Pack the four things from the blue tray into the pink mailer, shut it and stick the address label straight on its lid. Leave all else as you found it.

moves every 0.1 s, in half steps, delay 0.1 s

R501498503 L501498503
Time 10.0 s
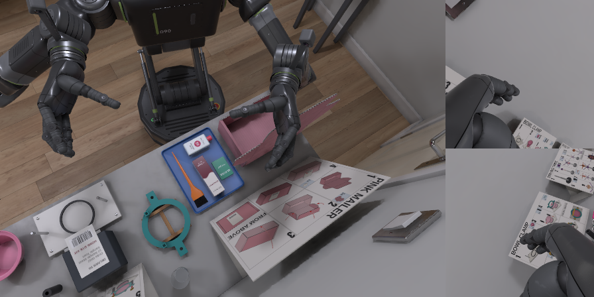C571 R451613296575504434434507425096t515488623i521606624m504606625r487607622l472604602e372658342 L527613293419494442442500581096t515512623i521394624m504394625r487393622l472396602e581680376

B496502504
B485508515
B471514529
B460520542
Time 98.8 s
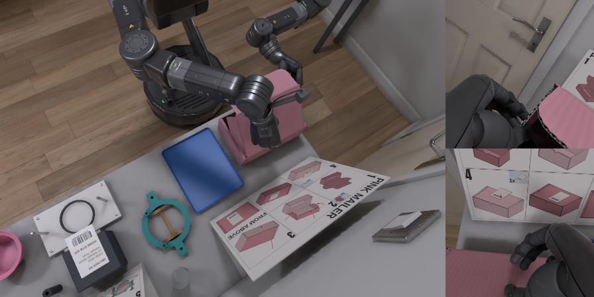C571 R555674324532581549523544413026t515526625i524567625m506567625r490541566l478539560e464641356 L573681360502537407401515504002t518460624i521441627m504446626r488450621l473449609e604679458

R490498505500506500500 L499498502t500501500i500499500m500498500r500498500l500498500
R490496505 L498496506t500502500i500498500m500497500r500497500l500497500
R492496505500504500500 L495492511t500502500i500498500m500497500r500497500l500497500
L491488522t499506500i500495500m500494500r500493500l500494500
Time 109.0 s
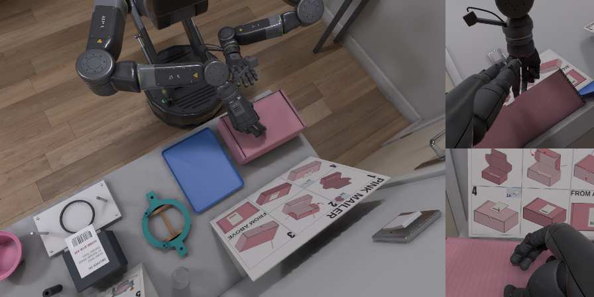C571 R548688334558581504525486404027t515525624i524567625m506567625r490541566l478539560e435654351 L532704371517550415490587549029t556396575i527357597m504347602r482355597l460377585e595676441

hold
hold
Rt498501499
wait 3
Rt498502500
R502502501e502522501
Re505550503 L502500501
Re506568506
Re508574510
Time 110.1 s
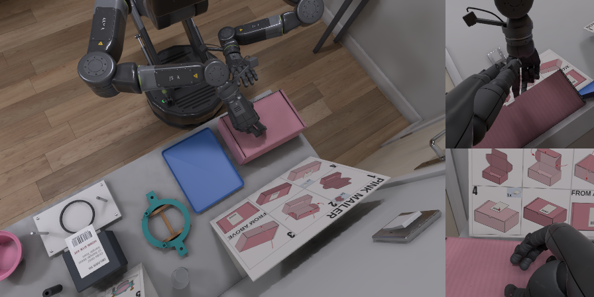C571 R548688334558581504525486404026t514526624i524567625m506567625r490541566l478539560e435658351 L532704371517550415490587549029t556396575i527357597m504347602r482355597l460377585e595676441

Rt499502500e513574513
Re515574517
R500502500e518572521
Re523572524
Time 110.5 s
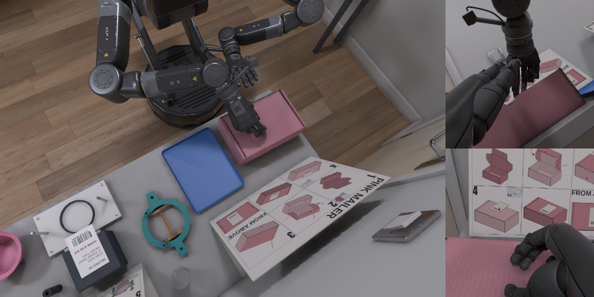C571 R548688334558581504525487404025t515527624i524567625m506567625r490541566l478539560e437673353 L533704371517550415490587549029t556396575i527357597m504347602r482355597l460377585e595676441

Rt499501500e527572529 L499498502
Re530570531
Rt499500500e534568536
R500498500t499498500i500502500m500502500e532556532
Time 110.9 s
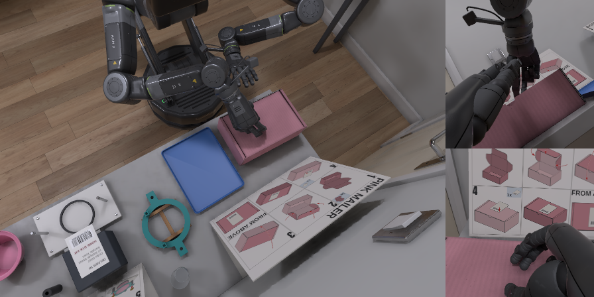C571 R548688334558581504525486404025t515527624i524567625m506567625r490541566l478539560e442686359 L533704371517550415490587549029t556396575i527357597m504347602r482355597l460377585e595676441

R498492499t499497500e522528518
R491478499496502500500m500502500
R475454498489502502500 L501496503
R453440492481504504500t501499500 L501496506501502498500
